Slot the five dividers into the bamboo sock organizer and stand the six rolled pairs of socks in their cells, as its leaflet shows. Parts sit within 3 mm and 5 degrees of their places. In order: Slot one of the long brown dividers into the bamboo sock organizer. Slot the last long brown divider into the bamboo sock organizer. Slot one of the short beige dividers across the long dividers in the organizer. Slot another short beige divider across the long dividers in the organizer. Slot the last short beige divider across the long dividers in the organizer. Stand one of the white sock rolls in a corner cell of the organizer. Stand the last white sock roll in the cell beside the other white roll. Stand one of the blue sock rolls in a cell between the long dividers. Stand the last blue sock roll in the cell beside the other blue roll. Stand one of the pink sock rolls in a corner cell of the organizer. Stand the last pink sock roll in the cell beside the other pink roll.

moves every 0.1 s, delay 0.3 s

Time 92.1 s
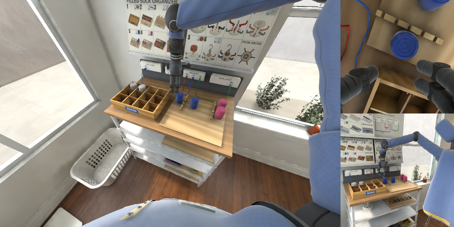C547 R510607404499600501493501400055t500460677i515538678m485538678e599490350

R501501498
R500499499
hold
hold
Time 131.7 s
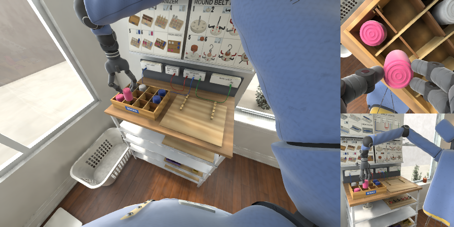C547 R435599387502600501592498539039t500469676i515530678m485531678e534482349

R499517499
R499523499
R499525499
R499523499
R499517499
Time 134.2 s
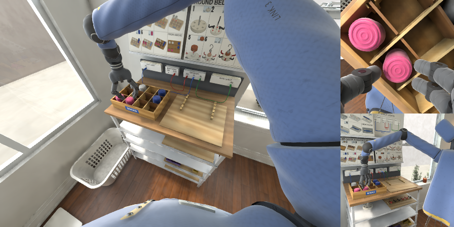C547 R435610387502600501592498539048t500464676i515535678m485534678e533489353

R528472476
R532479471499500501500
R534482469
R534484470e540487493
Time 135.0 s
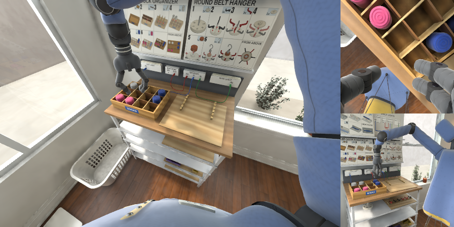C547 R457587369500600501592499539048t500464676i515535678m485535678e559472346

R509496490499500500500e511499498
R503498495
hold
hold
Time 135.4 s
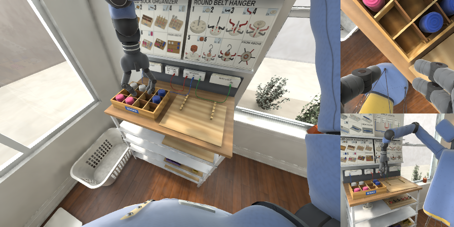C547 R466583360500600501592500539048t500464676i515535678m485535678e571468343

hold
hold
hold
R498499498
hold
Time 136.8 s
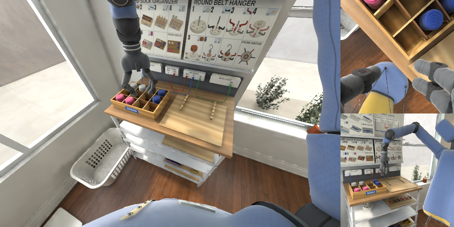C547 R467583360500600500592500539048t500464676i515535678m485535678e573468342

hold
hold
hold
hold
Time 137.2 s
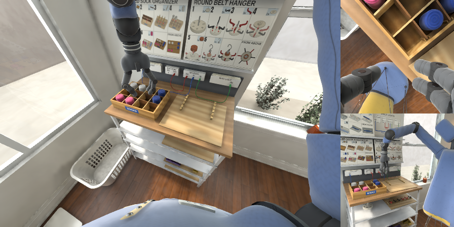C547 R467583360500600500592500539048t500464676i515535678m485535678e573468342

done
